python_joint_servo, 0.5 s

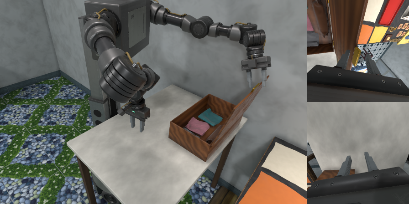R joints 86 50 -127 143 -66 -33 100, 272 -322 192, 0 0 -100, -97 23 0, 40. L joints 79 -13 -7 21 -57 -61 -43, 750 -54 394, 31 -43 -85, 81 -35 47, 47. Torso joints 916. Base. Camera 563 -957 822, -27 78 -57, 94 35 4
right.servo_j([1.494, 0.879, -2.219, 2.502, -1.144, -0.583, 1.738])
right.gripper.move(0.040)
left.servo_j([1.376, -0.234, -0.125, 0.359, -0.997, -1.071, -0.744])
left.gripper.move(0.047)
torso.move(0.916)
base.move(0.000, 0.000, 0.000)

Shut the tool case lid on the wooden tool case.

right.servo_j([1.495, 0.878, -2.219, 2.502, -1.144, -0.583, 1.740])
left.servo_j([1.357, -0.220, -0.186, 0.423, -1.004, -1.103, -0.693])
